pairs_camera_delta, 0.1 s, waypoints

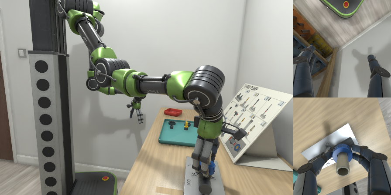R 168 189 476, -4 98 17, -65 10 -75, 46, tips 0 -32 145, 12 32 146, -12 30 146. L -87 170 1350, -3 98 18, -59 -16 79, 126, tips 0 75 145, 12 -74 147, -12 -74 147. Camera 1103, 3 -98 -18

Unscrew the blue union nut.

R: position x=-1 y=-2 z=+1 rotation rx=-1.0 ry=+37.0 rz=+6.2 grip=-1 thumb thumb_x=+0 thumb_y=+0 thumb_z=+0 index index_x=+0 index_y=+1 index_z=+0 middle middle_x=+0 middle_y=+0 middle_z=+0 | L: position x=+0 y=+1 z=+0
